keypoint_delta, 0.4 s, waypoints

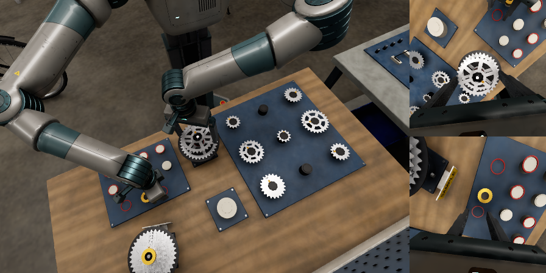R -211 768 148, 0 100 0, -57 0 82, 53. L -67 657 316, 10 99 -3, -96 11 27, 123. Base. Camera 799, -5 90 43, 100 6 0

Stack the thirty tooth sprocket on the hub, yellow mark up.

R499517500502499499502500499 L504505499509498499489501502 B500501500
